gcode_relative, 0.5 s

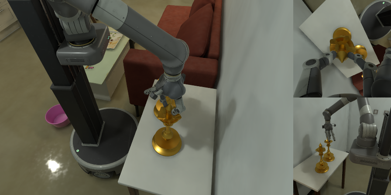R 500 -305 1024, 0 0 -100, -66 75 0, 31, tips 0 -28 176, 30 125 157, 0 26 178, -30 125 157. Base. Camera 466 -830 1672, -8 66 -74, 100 8 -4

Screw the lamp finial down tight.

G91 G1 X-0.3 Y-0.5 Z0.7 A-0.1 B0.1 C8.3 S12.4
M100 (thumb) 0.0 18.4 -7.6
M100 (index) 0.0 -7.4 5.9
M100 (middle) 0.0 -27.1 -12.0
M100 (ring) 0.0 -7.8 5.9
